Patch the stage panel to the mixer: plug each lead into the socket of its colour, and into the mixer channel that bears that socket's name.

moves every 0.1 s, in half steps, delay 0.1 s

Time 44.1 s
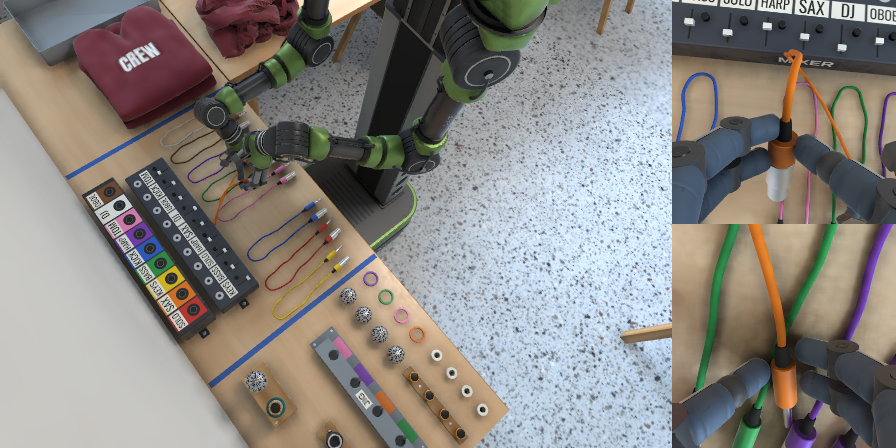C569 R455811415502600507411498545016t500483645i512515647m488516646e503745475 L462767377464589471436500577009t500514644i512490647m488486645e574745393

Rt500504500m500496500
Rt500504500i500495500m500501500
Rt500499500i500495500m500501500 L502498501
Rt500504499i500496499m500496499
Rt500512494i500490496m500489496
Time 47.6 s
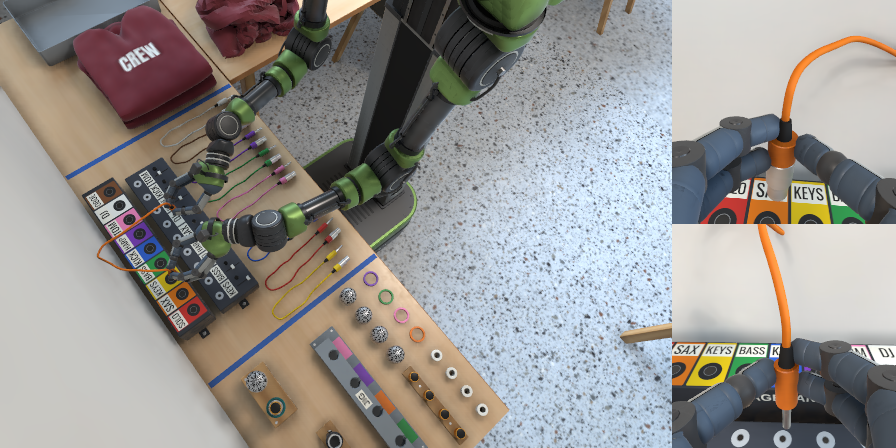C569 R421763354427525436433492574007t500488644i512511646m488513646e502745472 L429755311425526439436500577009t500514644i512490647m488486645e555742379

R488546484476506519500 L494564489
R488574487484504512500 L494562495
R489590491 L495560496
R491590495 L497558497
R493578496499502502500 L497548497
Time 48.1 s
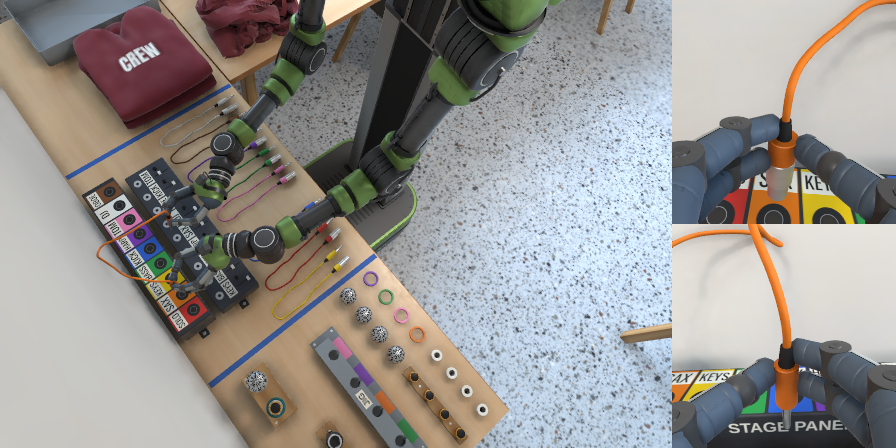C569 R418773350423504436436496577007t500488644i512511646m488513646e498744466 L428769308425523438437500577009t500514644i512490647m488486645e551740376

R494562498 L498536499
R498536499 L500522500
hold
R502502501
hold
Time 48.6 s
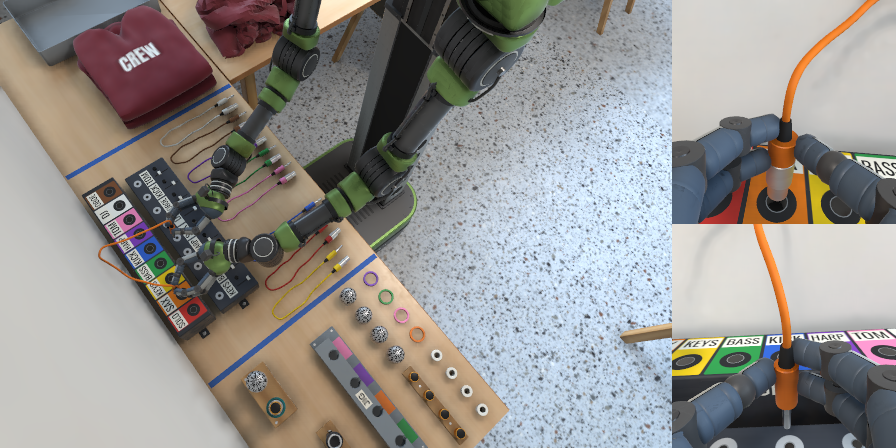C569 R416785349423504437437496577007t500488644i512511646m488513646e494743460 L427777307425523438437500577009t500514644i512490647m488486645e549739374

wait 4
R500498503
hold
hold
hold
R500500500501500498500
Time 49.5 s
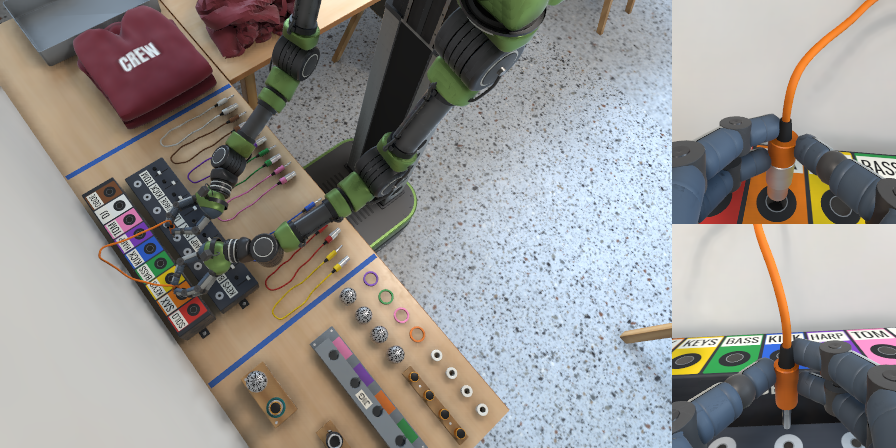C569 R416785349423504437437496577007t500488644i512511646m488513646e494743460 L427777307425523438437500577009t500514644i512490647m488486645e549739374

R501500498505500497500
R501500498507500495500
R503500500507498495500
R500502500507498495500
R500502500507500495500
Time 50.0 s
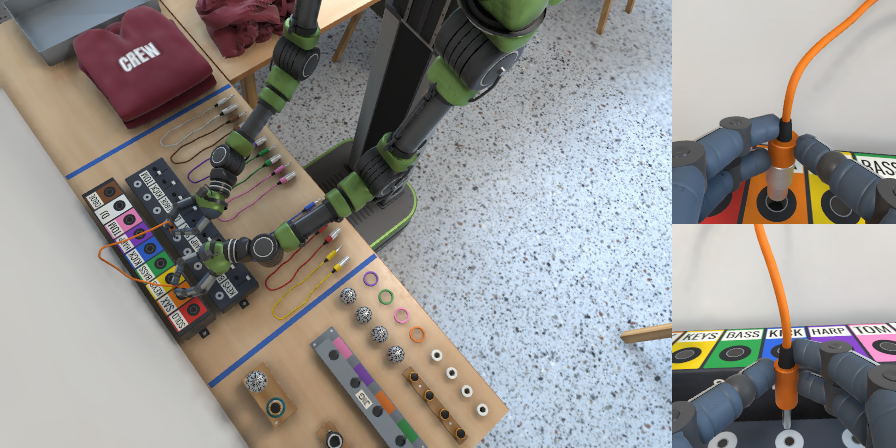C569 R416786349423508437436495577007t500488644i512511646m488513646e494743461 L427777307425523438437500577009t500514644i512490647m488486645e549739374

R500502500507500495500
R503500500507500495500
R502502501508500497500 L500504503
R502502501508500497500 L499512502
R502506501507500495500 L499514502
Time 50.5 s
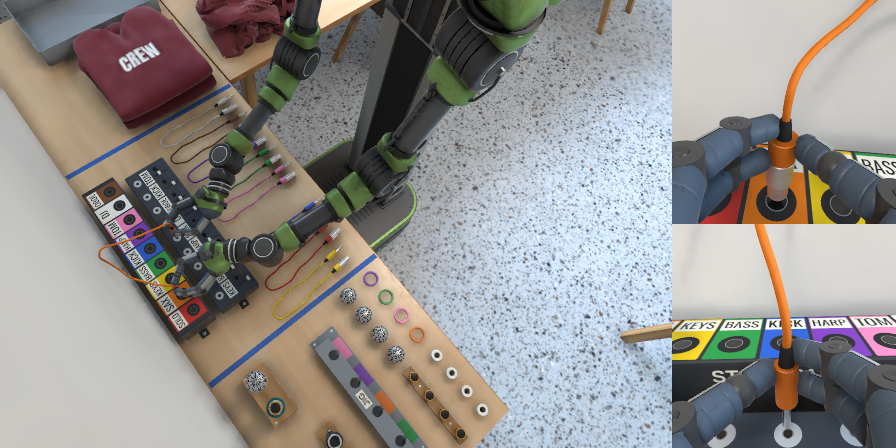C569 R416787349423515437436493576007t500488644i512511646m488513646e494743461 L427777307425523438437500577009t500514644i512490647m488486645e549739374

R502508501 L500514500
R502512501 L502512501501500498500
R502512501 L503510503
R502508501 L503506503
hold
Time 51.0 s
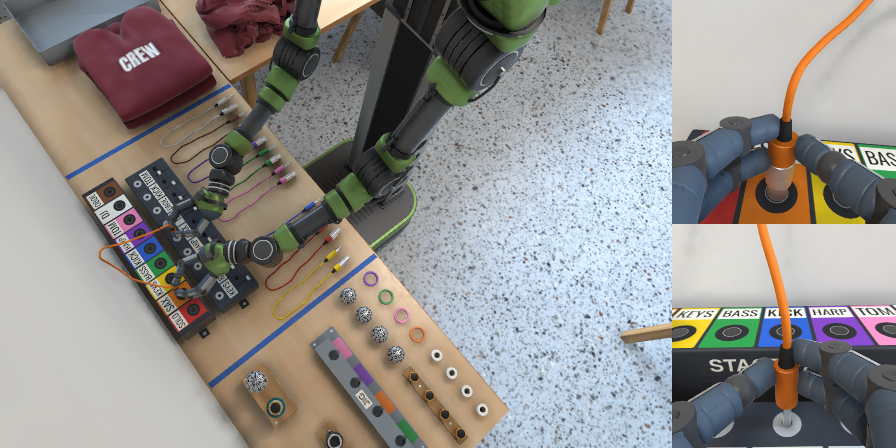C569 R416789349424518438436492576007t500488644i512511646m488513646e494743461 L427781307425524438437500577009t500514644i512490647m488486645e548738374

hold
hold
R502508501 L502508501
R502516501 L502514501
R502522501 L502520501
R502524501 L502524501
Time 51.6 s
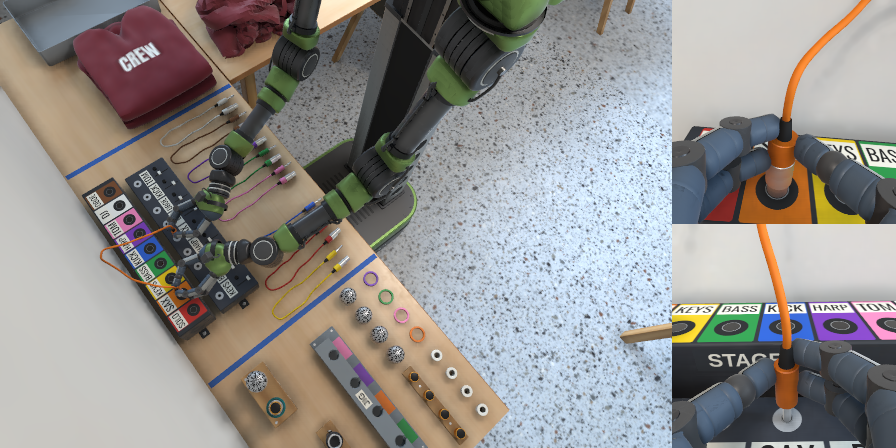C569 R416791349424517438436492576007t500488644i512511646m488513646e493742460 L427781307425524438437500577009t500514644i512490647m488486645e547738373

R500522503
hold
hold
hold
R502518504 L502518501
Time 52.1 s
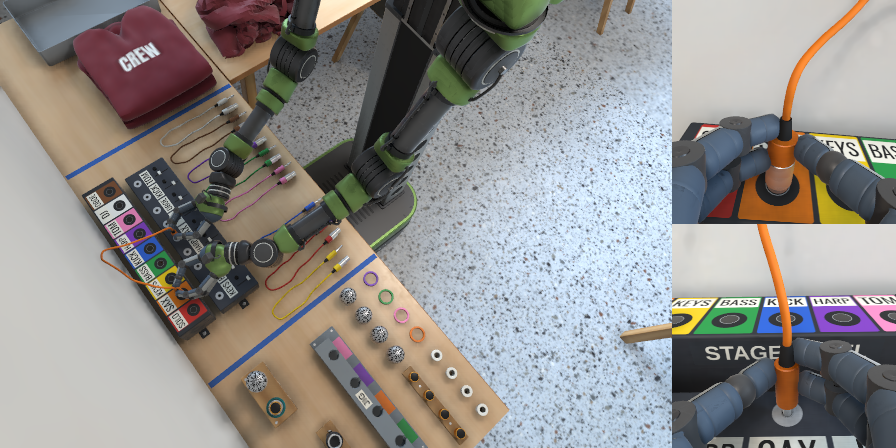C569 R416793348424517437436492576007t500488644i512511646m488514646e492742458 L427783307425523438437500577009t500514644i512490647m488486645e546737372

R502526504 L502522501
R502532504 L502526501
R502534504 L502530501
R502530504 L502528501504500495500
L500528500507500492500
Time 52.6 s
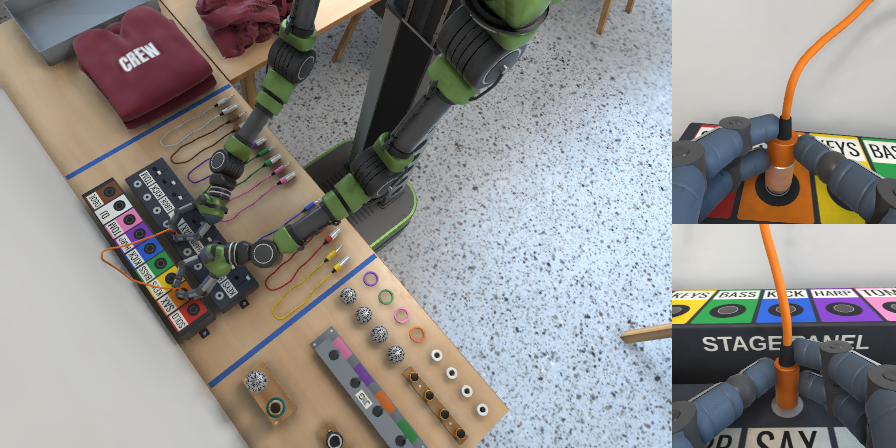C569 R416796348424516437436492576007t500489644i512512646m488514646e490741456 L426783307425522438437500577009t500514644i512490647m488485645e545737372

L500526500
hold
hold
hold
R503508505 L500510500503500500500
R503502505t500514494i500487495m500487495 L500502500500500503500t500486494i500514494m500510496
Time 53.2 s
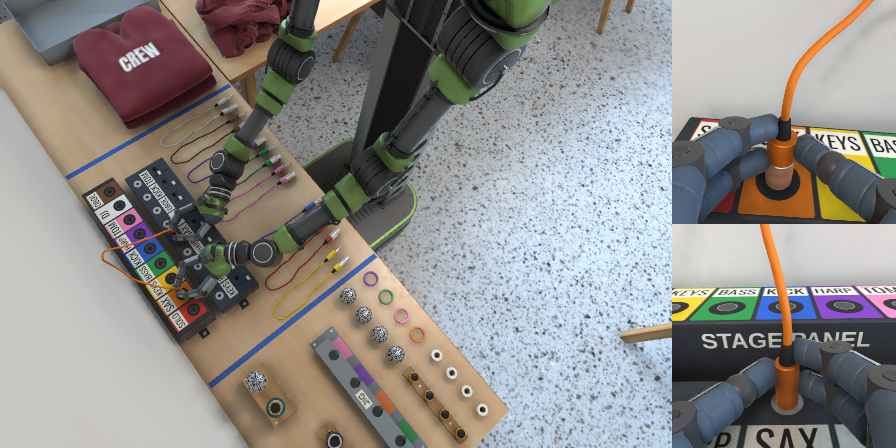C569 R416796348424516437436492576007t500489644i512512646m488514646e490741455 L426784307425525439437500577009t500513644i512489647m488485646e545737372

R502500504t500505498i500496498m500495498 L500500500t500495498i500505498m500504499
R502498504t500499500i500501500m500501500 L500498500t500501500i500499500m500499500
Rt500498500i500502500m500502500 Lt500502500i500498500m500498500
Rt500497500i500503500m500503500 Lt500503500i500497500m500497500
Rt500497500i500504500m500504500 Lt500504500i500496500m500496500
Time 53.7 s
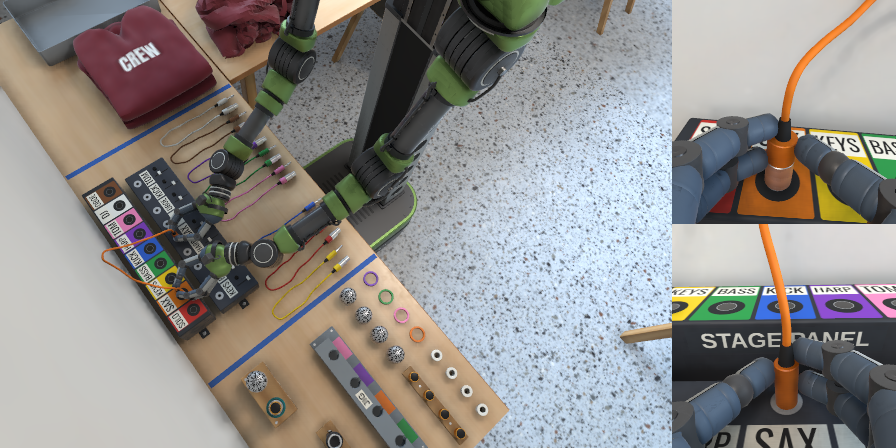C569 R416796348424518438436492576011t500486645i512513647m488515647e491742457 L426784307425524439437500577013t500515644i512488647m488483646e546738373

R503498503t500497500m500503500 Lt500506501i500490500m500495501
Ri500503500 Li500489500
R505496504t500498500i500503500 L505496504i500493499m500499500
R514494512t500498501i500502500 L518490516t500501501i500498500
R524490521 L533482529i500501500m500501500
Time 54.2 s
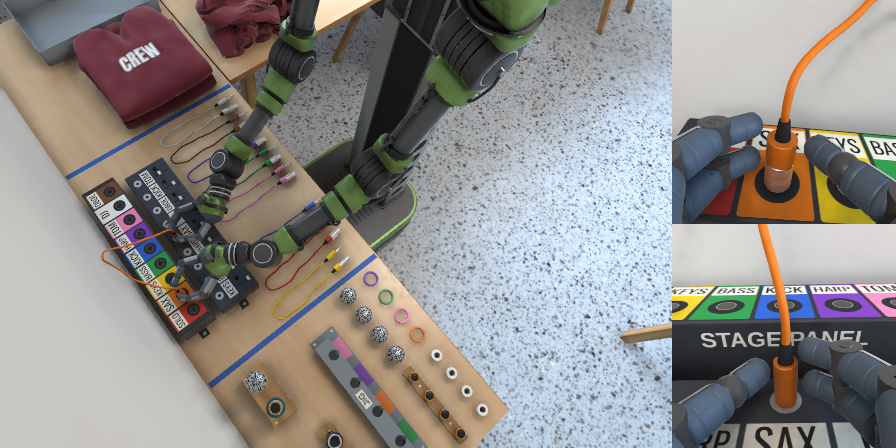C569 R416796349424518438436492576019t500482645i512518647m488519647e492742457 L426784307425524439437500577026t500522645i512478647m488478646e546738373

R536484531t500498501 L549470545
R542476540t500499500 L559458554
R550468546 L567446563500500500500
R555460550500500500500 L569442573503500497500t500498500i500503500m500502500
R555452556501500498500 L556460588509500487500t500495498i500503499m500503499
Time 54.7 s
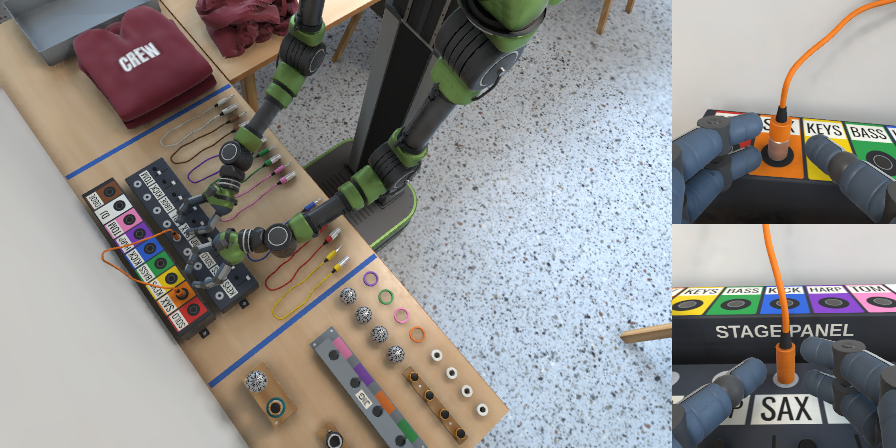C569 R423792355424518438436492576022t500480646i512519647m488519647e499744467 L437777316425524439437500577026t500522646i512478646m488479646e560743382

R550448562504500495500t500498500i500502500m500502500 L538484599518500476500t500499500i500502500m500501500
R532448570509502489500 L520510602523500470500t500494498i500504499m500504499
R513454577513502482500m500502500 L508526600528500468500t500502501i500499501m500499501
R494462580518504476500 L504534599529500467500t500502501i500500501m500500501
R484470579521504473500 L504534599530502465500t500503501
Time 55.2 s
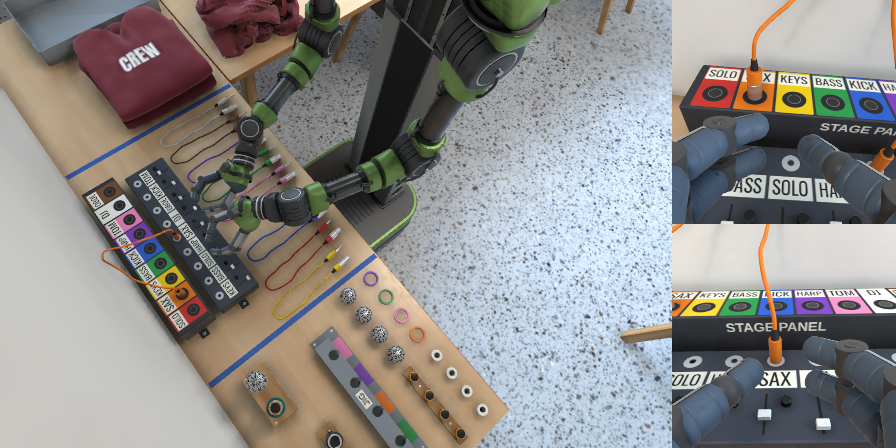C569 R433782368425525439435493576025t500478646i512520647m488520647e511745484 L445775336430544443437501578018t500517644i512482646m488482646e573745392

R480476575524506473500 L509536603530502465500
R480480575524506473500 L513536604529502464500
R483484578522506474500 L515536608529500464500
R484488579521506473500 L518536611529500464500
R487494582521506473500 L521538613530500465500
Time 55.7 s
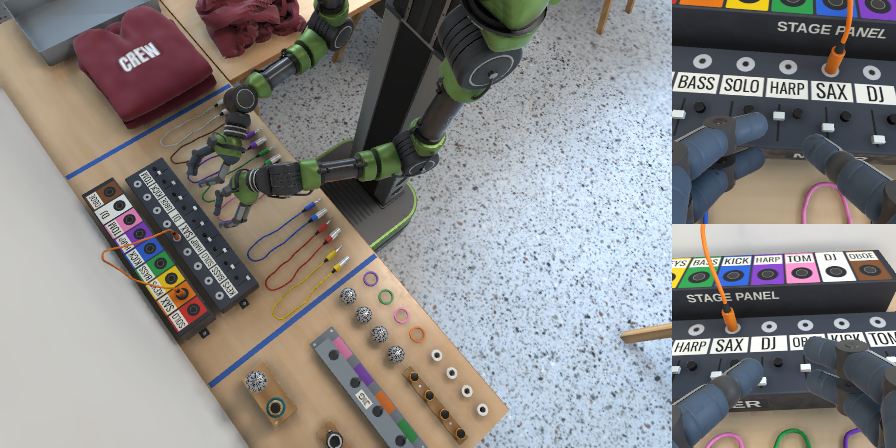C569 R430777385431549447436494577026t500478646i512521647m488521647e518744489 L448783359446571456438502579022t500520645i512481647m488481647e573745392

R489496580522506472500 L524538613530502465500
R493498581524504473500 L525536614530502465500
R494500583522504474500 L528536614530502465500
R496500584522504474500 L529534616529502467500
R498502585521506473500 L531530617529502467500
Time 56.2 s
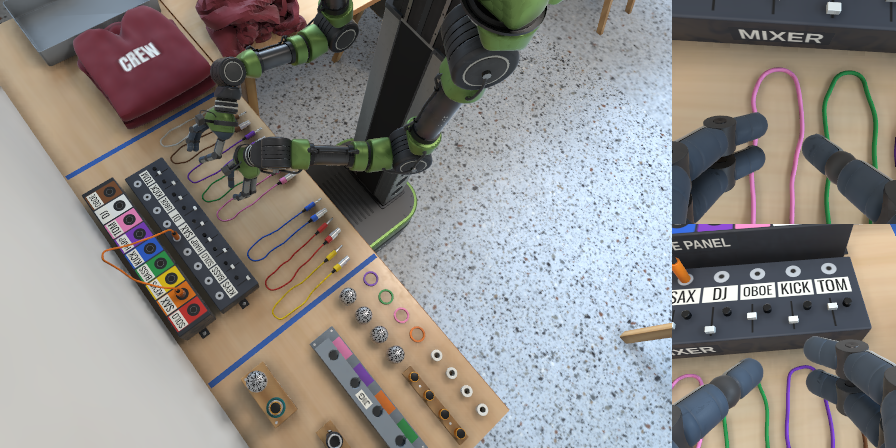C569 R428777403442570458438496578026t500478646i512521647m488521647e521744488 L454792384468591473439502579022t500520645i512481647m488481647e569745393

R500500585522506472500 L534528617529502467500
R502502584521504473500 L534526617529502467500
R504500578521504476500 L532520613528500468500
R503500569518504479500 L530516603523500470500
R504498556514504483500 L526510586521500476500
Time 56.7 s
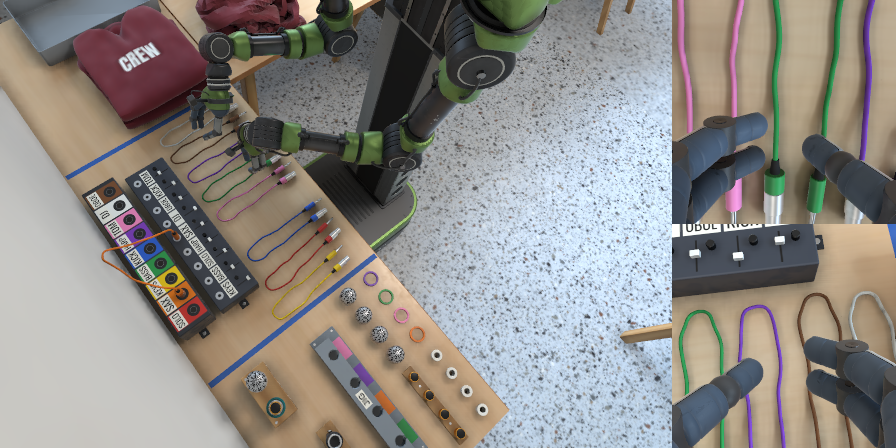C569 R429778422458586471440497580026t500478646i512521647m488521647e521744485 L462799410492599493440501580022t500520645i512481647m488481647e563744394

R504500544512502486500 L520506565516502482500
R503500527 L514502539510502488500
hold
L503498505
hold
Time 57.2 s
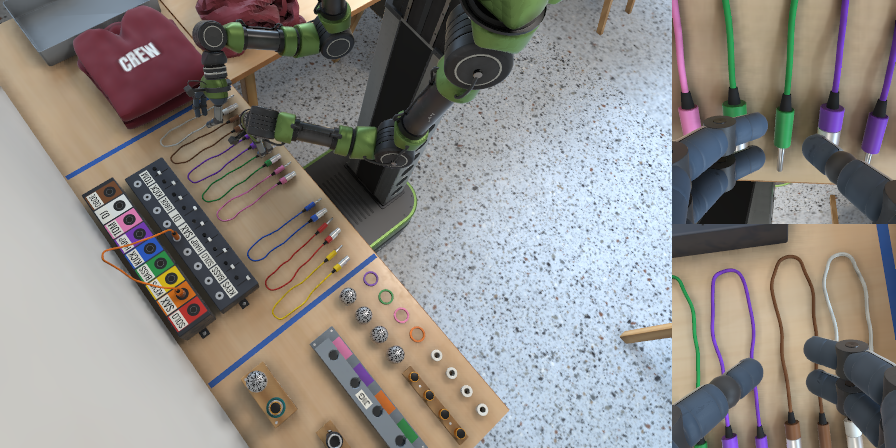C569 R430778431466591478441497580026t500478646i512521647m488521647e519745483 L467801423506600503441502581022t500520645i512481647m488481647e560744396

hold
hold
hold
R504498498
hold
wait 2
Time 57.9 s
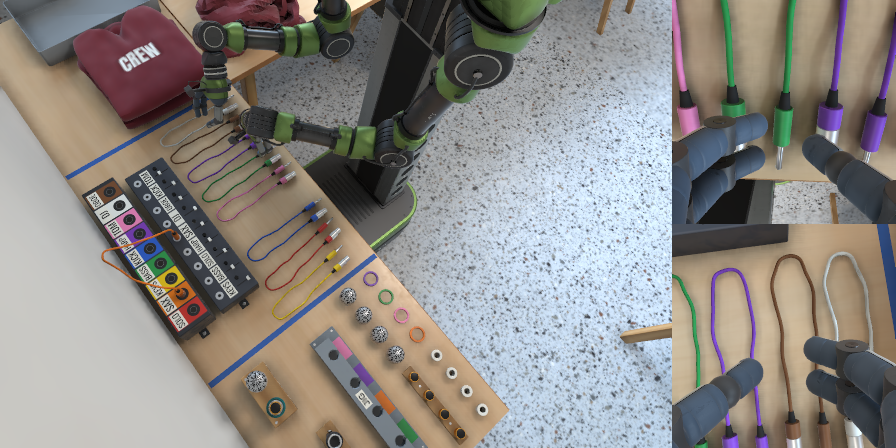C569 R430778431466591479441496580026t500478646i512521647m488521647e519745483 L467800423506600503441501581022t500520645i512481647m488481647e559744396

L503516500502498501500
L504532498
L504546498
L504548498
L503540500
L503530500t500496500i500505500m500505500
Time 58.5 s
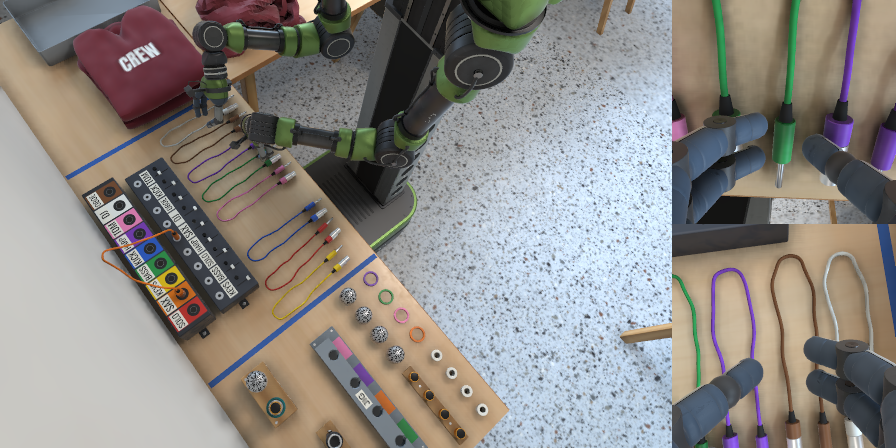C569 R430778431466591479441496580026t500478646i512521647m488521647e519745483 L467807423506600504440501580022t500520645i512481647m488481647e560744396

L500520500t500495500i500506500m500506500
Lt500495500i500506499m500506499
L503506500t500495500i500506500m500506500
Lt500495500m500506500
L502506501500498500500t500501500i500505500m500501500
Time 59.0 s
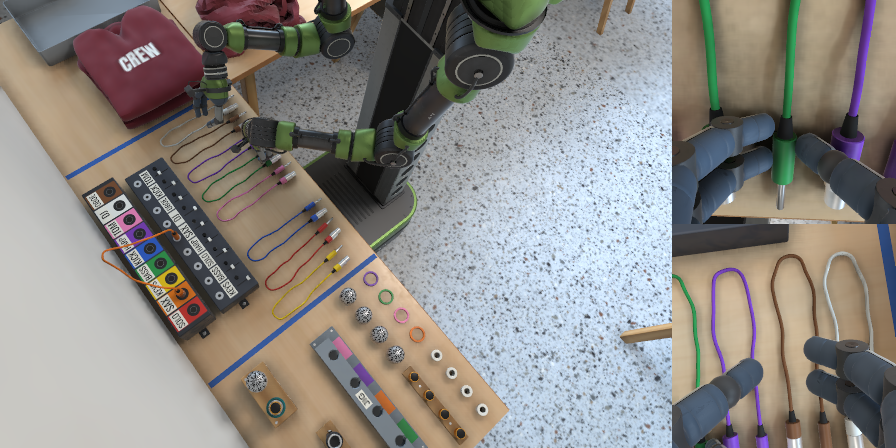C569 R430778431465591479441496580026t500478646i512521647m488521647e519745483 L467811423506600503440501580012t500515646i512486647m488487647e559744396

Li500505500m500500499
Lt500499500i500501500m500503499
Lt500490497i500505498m500509497
Lt500482492i500511495m500515494
L504502501t500477489i500516493m500519492
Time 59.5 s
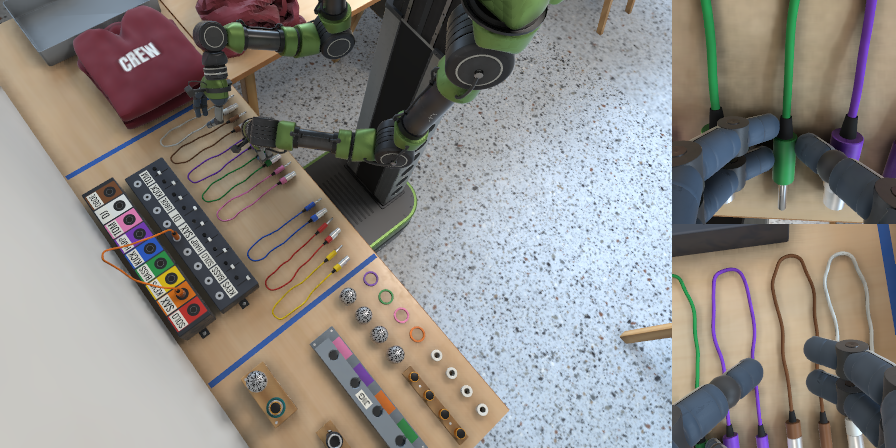C569 R430778431465591479441496580026t500478646i512521647m488521647e519745483 L467811423505600503440501580009t500515646i512489647m488488647e559744396

L506484500t500479490
L505464497
L507442485499500504500
R507498498501500498500 L515434468495500506500i500516493
R523502491505500494500 L525440437491500511500
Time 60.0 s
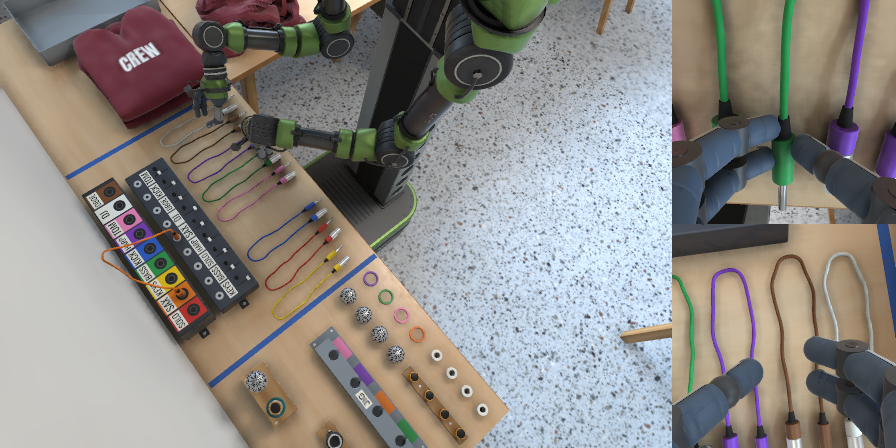C569 R430778431466591479441496580026t500478646i512521647m488521647e519745483 L467807422505600503440501580006t500512645i512489646m488488647e561744396

R544508480510500488500 L534452413487500515500
R570518468516500482500 L540460399484500518500
R589526458521500476500 L541462395484500518500
R602534456522500472500 L542462394484500518500
R607542456523500470500 L541462395484500518500
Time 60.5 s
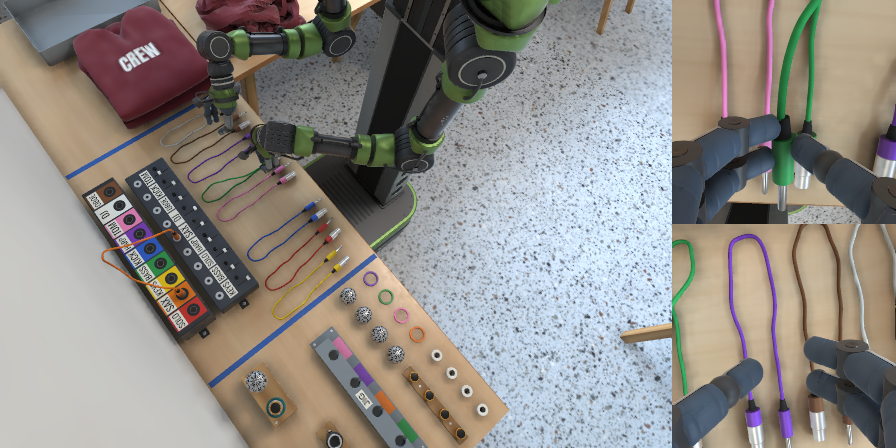C569 R440781426475596486440496580026t500478646i512521647m488521647e519745485 L473796404494600495440500580006t500512645i512490646m488488647e573745394

R607550456523500470500 L538464401484500518500
R605554456523500470500 L535466411486500517500
R599558459522500472500 L530470428488500514500
R591558465519500475500 L523476446489500509500
R575550472516500479500 L515486468
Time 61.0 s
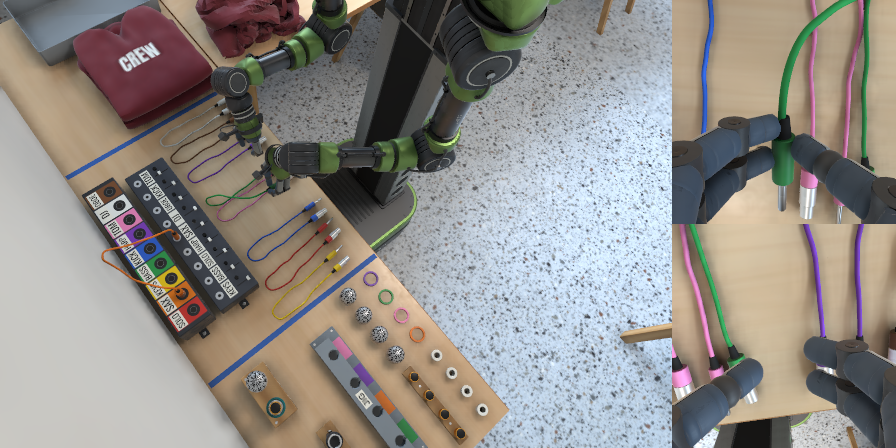C569 R463792415498600504440495580026t500478646i512521647m488521647e515745487 L480788382480597486440500580006t500512645i512490646m488488647e585745395

R555538479510500485500
R532522488505500491500 L503498497499500502500
L502498501
R506502500
hold
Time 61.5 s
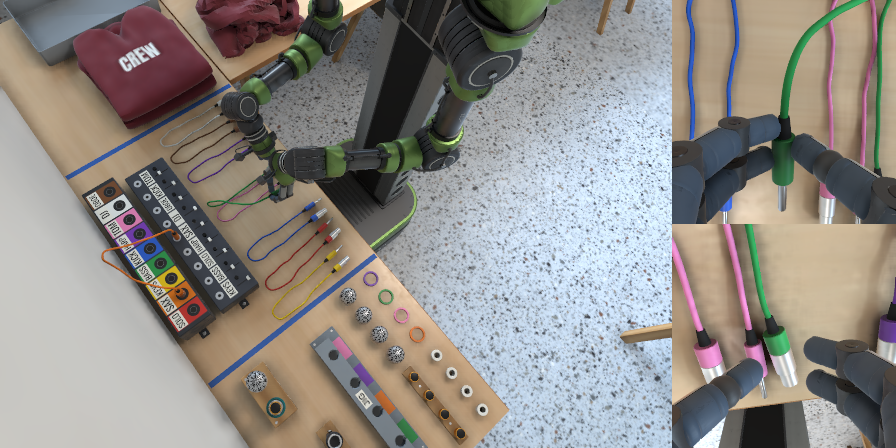C569 R474800411508599512439496579026t500478646i512521647m488521647e513745485 L481786378478596483440500580006t500512645i512490646m488488647e587745396

hold
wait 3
R500498503
hold
hold
hold
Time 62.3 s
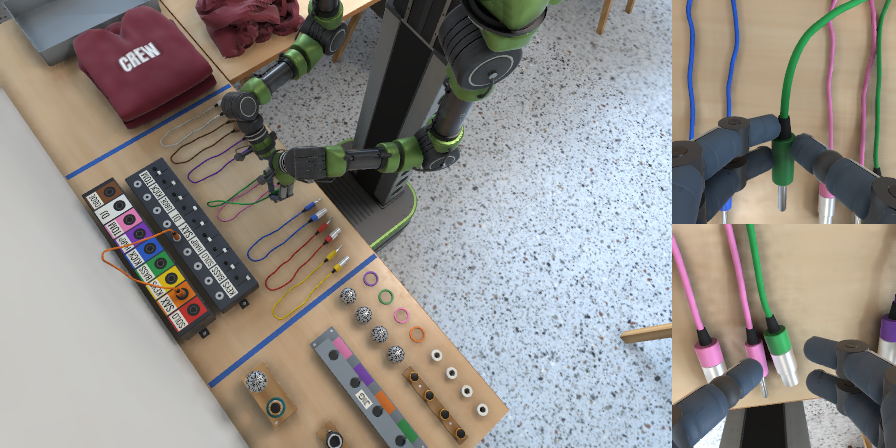C569 R474800411508599512439496579026t500478646i512521647m488521647e513745486 L481786378478596483440500580006t500512645i512490646m488488647e587745396

R499508502500492500500
R497514503500484500500
R496520505500478500500
R496524505500476500500
R499528504500480500500
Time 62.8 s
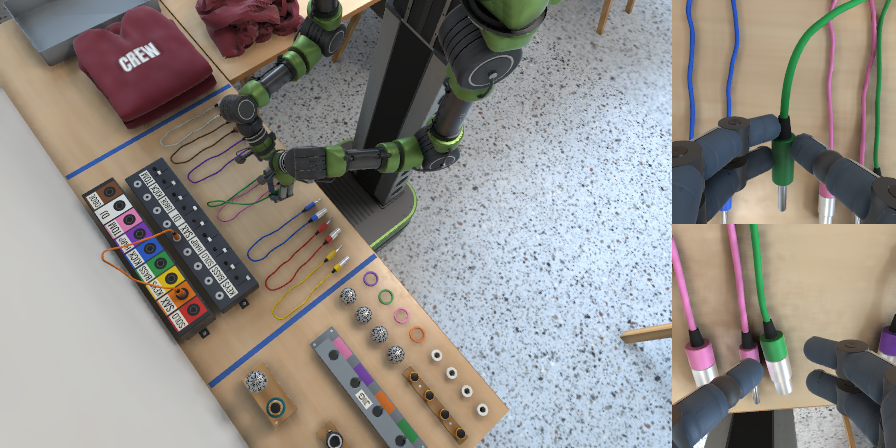C569 R474803411507599512432496573026t500478646i512521647m488521647e512745485 L481786378478596483440500580006t500512645i512490646m488488647e587745396

R502530501500486500500
R504528501
R503524500
R504522498
R507518495
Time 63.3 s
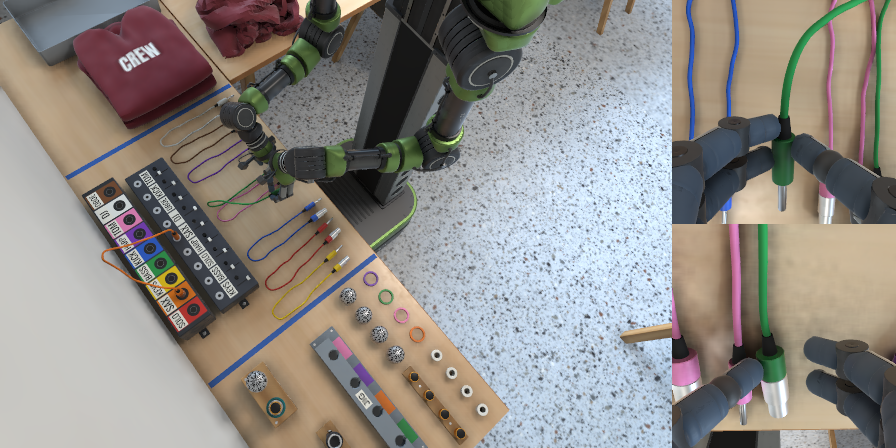C569 R473809411507599513426496567025t500479645i512521647m488521647e511745483 L481786378478596483440500580006t500512645i512490646m488488647e587745396

R510518495
R511512494t500503500i500495500m500495500
Rt500505500
R504502498m500495500
R503502500t500504500i500494500m500495500
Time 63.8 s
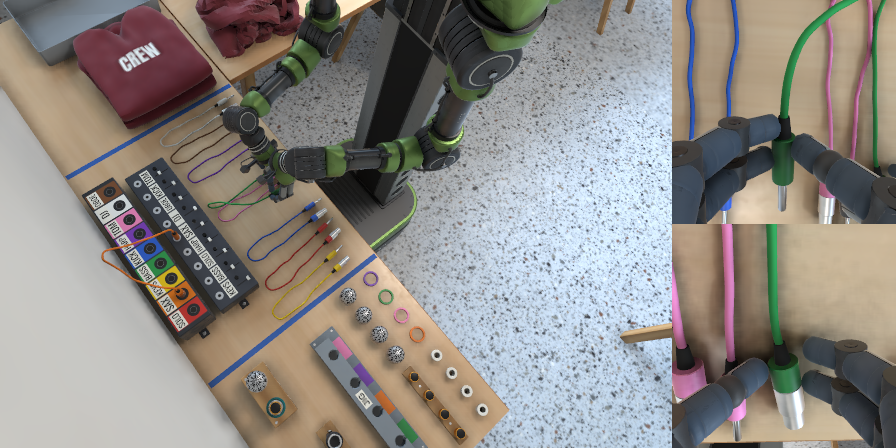C569 R475811410506599513426496567020t500482645i512520647m488517647e510745483 L481786378478596483440500580006t500512645i512490646m488488647e587745396

Rt500499500i500494500m500499500
Rt500499500i500494500
Ri500494499
Ri500494499
Ri500494500
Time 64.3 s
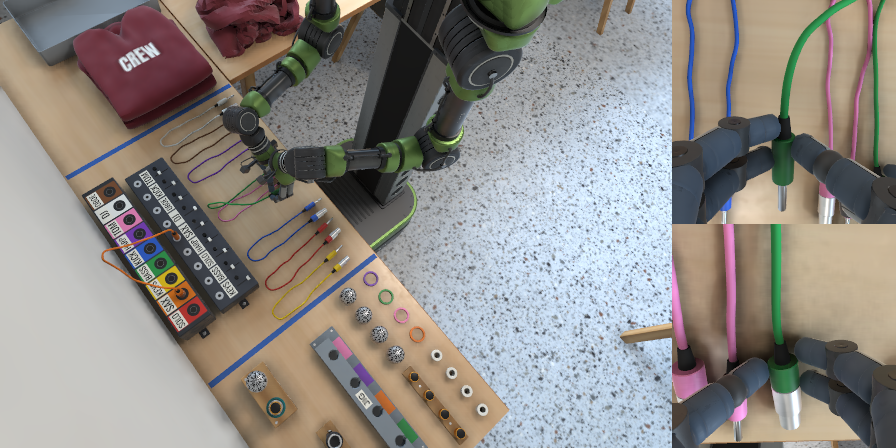C569 R475811410506599513426496568016t500482645i512514647m488516647e510745483 L481786378478596483440500580006t500512645i512490646m488488647e587745396

Ri500495500
Rt500504499i500497499m500496499
Rt500512495i500492496m500490496
Rt500519492i500487494m500484494
Rt500519491i500486493m500483493
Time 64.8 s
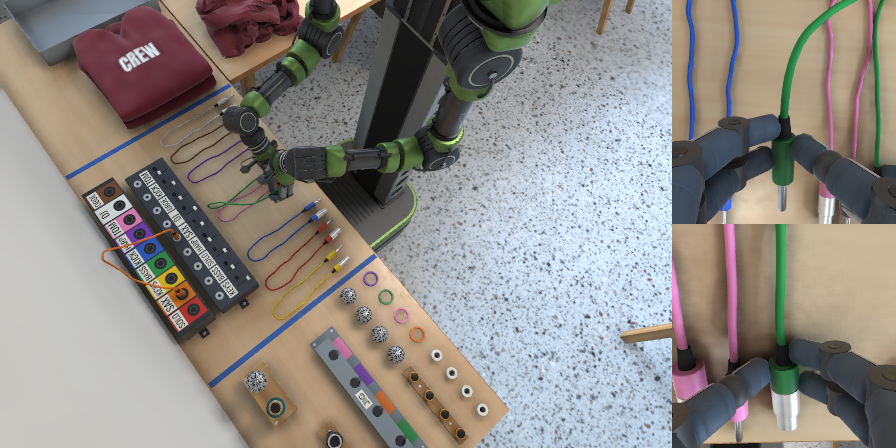C569 R475811410506599513426496567012t500485644i512511646m488515646e510745483 L481786378478596483440500580006t500512645i512490646m488488647e587745396

R503496503i500486494 L501498498
R503478503 L494494489496500505500
R500458500 L484488476492500509500
R488440484495500506500 L473482461485500514500
R475434465488500511500 L465476449481500518500
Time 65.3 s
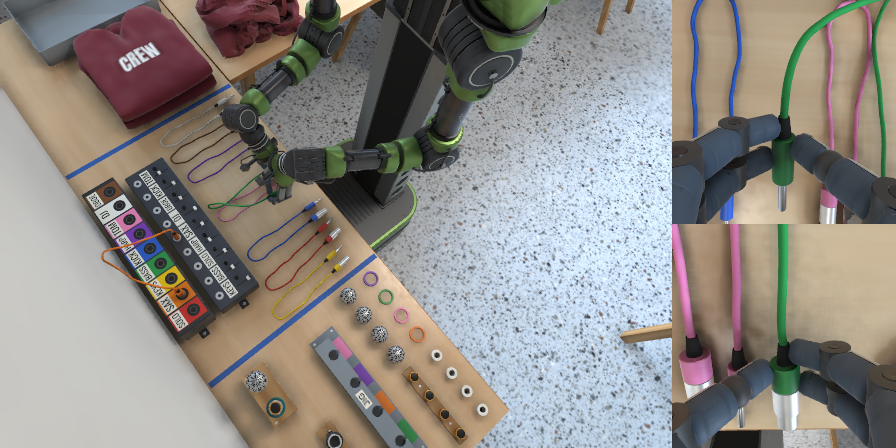C569 R475807410506599513426496567010t500486644i512511646m488515646e510745483 L479785375475595480440500580006t500512645i512490646m488488647e586745396

R457440439480500520500 L460470442478500523500
R443450422475500526500 L457464436476500524500
R436456412471502528500 L457460434475500526500
R434456411469502529500 L456460432475502526500
R435452410469502529500 L457460434476500527500
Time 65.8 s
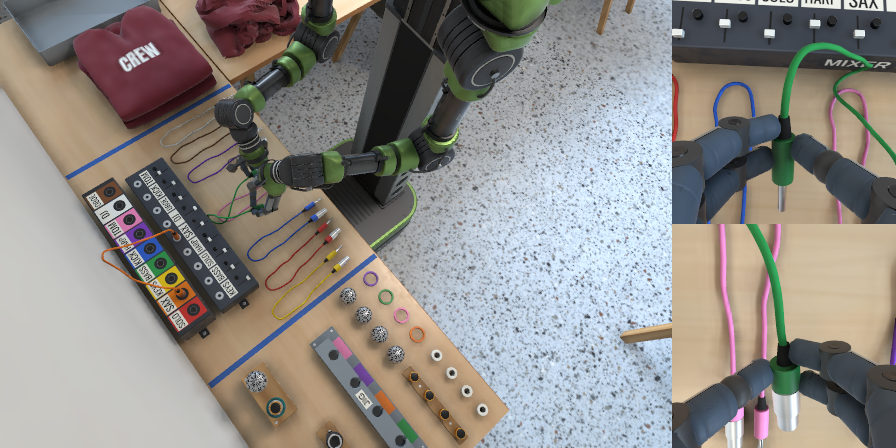C569 R463795395490599497427495569010t500486644i512511646m488515646e507745479 L469778362459585466440503580006t500512645i512490646m488488647e583745396

R437448411469500529500 L457460436476500527500
R436446412469500529500 L462460437474500527500
R436444412468500531500 L463460439474500527500
R437444414470502532500 L465462440474500527500
R439444415470502532500 L465464443475500526500
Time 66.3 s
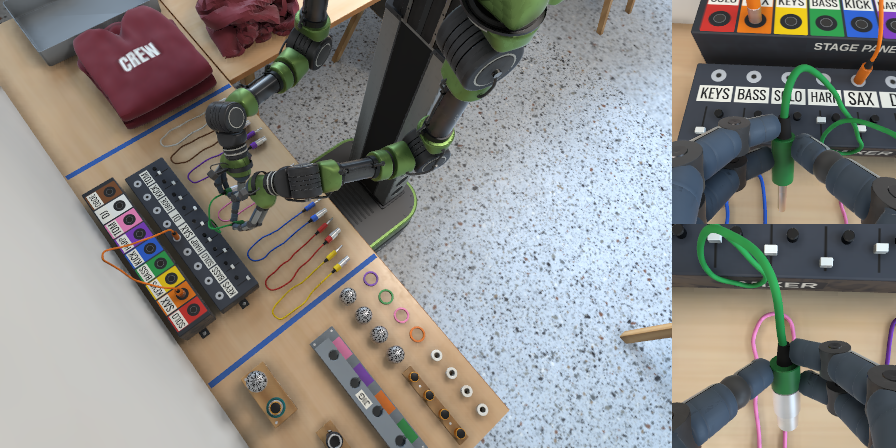C569 R447784375468592476429493570010t500486644i512511646m488515646e502745472 L459769348443567453439504579006t500512645i512490646m488488647e580745395

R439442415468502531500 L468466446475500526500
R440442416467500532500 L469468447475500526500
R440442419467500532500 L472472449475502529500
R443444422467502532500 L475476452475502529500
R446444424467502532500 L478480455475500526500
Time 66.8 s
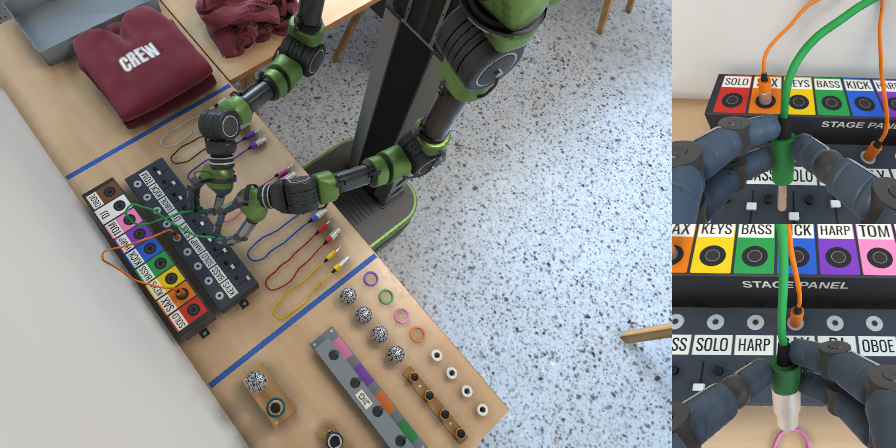C569 R432771357447573457431493572010t500486644i512511646m488515646e498744465 L451762335431544443439506579006t500512645i512490646m488488647e577745393

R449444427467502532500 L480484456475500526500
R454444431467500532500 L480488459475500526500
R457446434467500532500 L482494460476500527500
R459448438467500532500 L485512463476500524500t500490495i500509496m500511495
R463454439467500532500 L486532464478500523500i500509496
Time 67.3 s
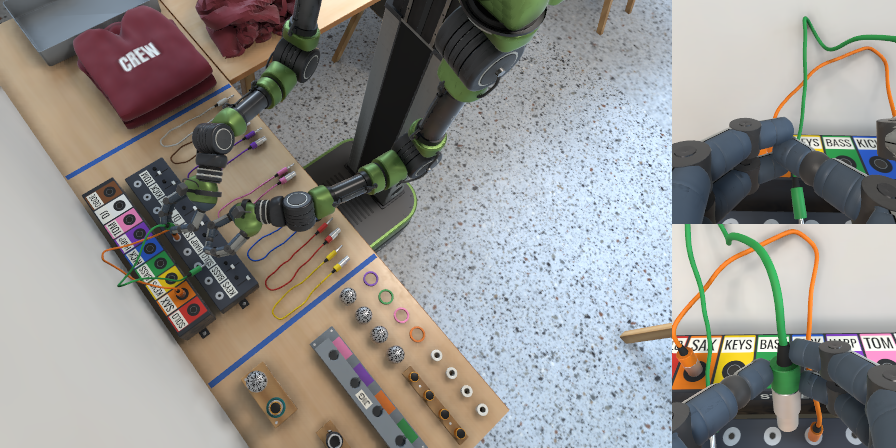C569 R420759341432546444434493575010t500486644i512511646m488515646e494742458 L445759326424519438438507578000t500502641i512497643m488497644e574745391

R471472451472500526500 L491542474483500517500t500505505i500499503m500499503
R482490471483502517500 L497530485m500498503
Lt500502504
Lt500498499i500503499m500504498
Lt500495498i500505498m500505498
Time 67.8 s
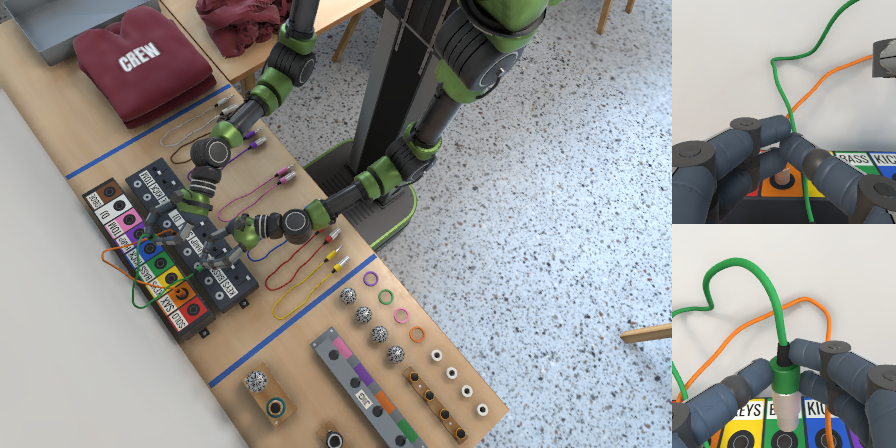C569 R415755332425527439436494576010t500486644i512511646m488515646e491740453 L444765321423506437437508577000t500506645i512495646m488495647e570745389

Lt500499499i500502499m500502499
Lt500499499i500502499m500502499
L497504497504500498500t500501500i500499500m500500499
L492512493511498494500t500507500i500493500m500493500
L486520488520498486500t500513501i500486501m500486501
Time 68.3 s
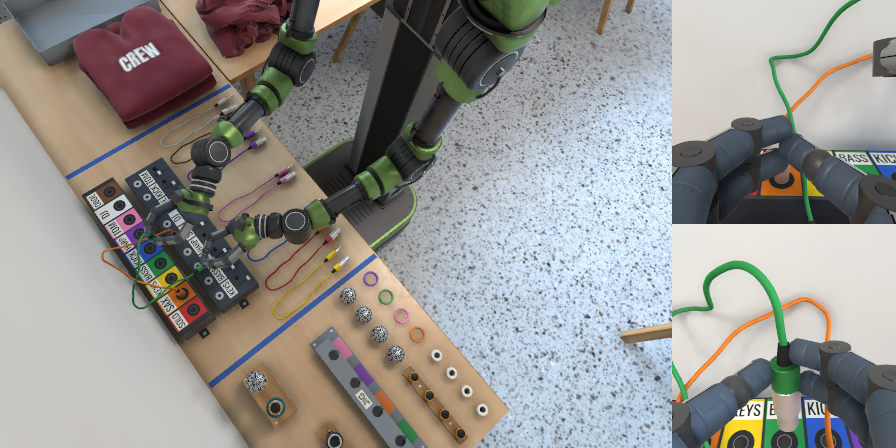C569 R415755333425527439435494576010t500486644i512511646m488515646e491740453 L443765321423508437437507577000t500506644i512496646m488496646e570745389

L481528486527498481500t500514501i500485501m500485501
L479534484532498478500
L479538487534498476500
L484536491535498475500
L485534495536496473500
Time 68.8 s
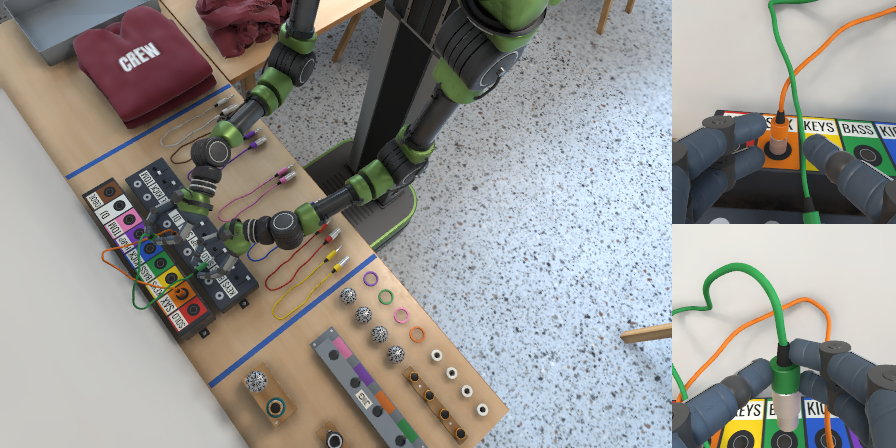C569 R415755333425527439435494576010t500486644i512511646m488515646e491740453 L439773318427532440437501577023t500521645i512480647m488481647e564744385

L487532497536496473500
L489530501536496473500
L492528503535498475500
L493524508537498476500
L496522510537496476500
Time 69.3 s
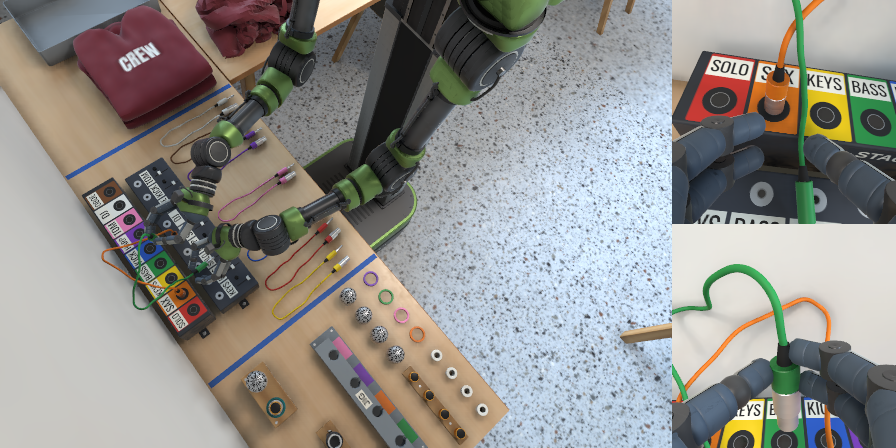C569 R415755333425527439435494576010t500486644i512511646m488515646e491740453 L436781318438561451434494575024t500521645i512480647m488480647e556742380

L498518514535496475500
L498514517535496475500
L500512521536498473500
L500506521535498475500
L503502521534498476500
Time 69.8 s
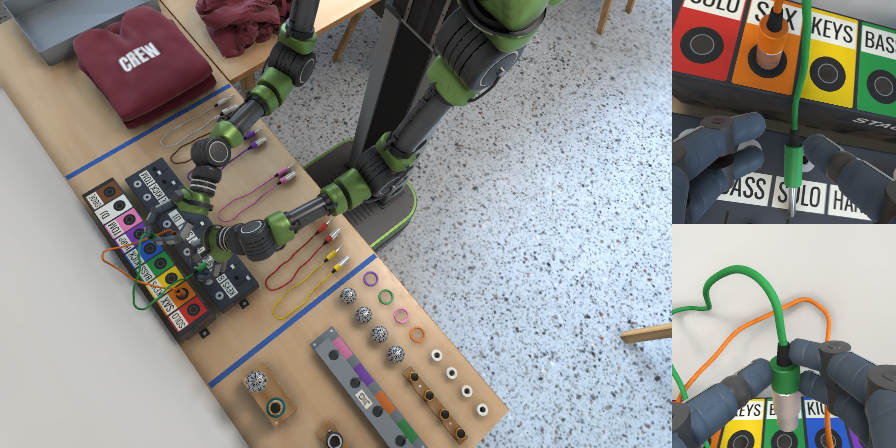C569 R415755333425527439435494576010t500486644i512511646m488515646e491740453 L436786322453583469431488571024t500521645i512480647m488480647e548739375

L504498520531498479500
L506496518526498483500
L502496513516498488500
hold
hold
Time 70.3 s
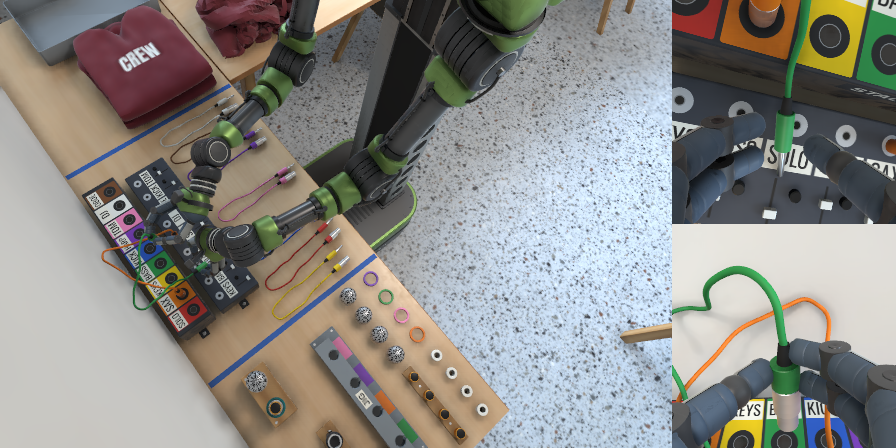C569 R415755333425527439435494576010t500486644i512511646m488515646e491740453 L437786325466593484427485567024t500521645i512480647m488480647e542735370

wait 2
L502500501i500501500
L497512500502500501500
L491528498
L485538495
L485540493
